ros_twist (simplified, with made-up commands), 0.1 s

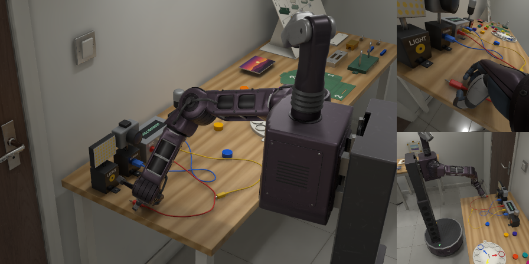R 539 -162 12, 45 -5 -89, -11 -99 0, 16, tips 14 19 90, 14 60 92, 5 36 62, -8 34 56, -18 33 50. Base. Camera -153 1075 1128, 32 -79 -52, -92 -39 2

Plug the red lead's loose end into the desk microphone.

twist: {linear: {x: 0.016, y: -0.007, z: -0.028}, angular: {x: 0.00, y: 0.00, z: 0.00}}
gripper: {position: 0.016}
thumb: {thumb_x: 0.000, thumb_y: 0.000, thumb_z: 0.000}
index: {index_x: 0.000, index_y: 0.000, index_z: 0.000}
middle: {middle_x: 0.000, middle_y: 0.000, middle_z: 0.000}
ring: {ring_x: 0.000, ring_y: 0.000, ring_z: 0.000}
little: {little_x: 0.000, little_y: 0.000, little_z: 0.000}
cmd_vel: {linear: {x: 0.000, y: 0.000}, angular: {z: 0.00}}
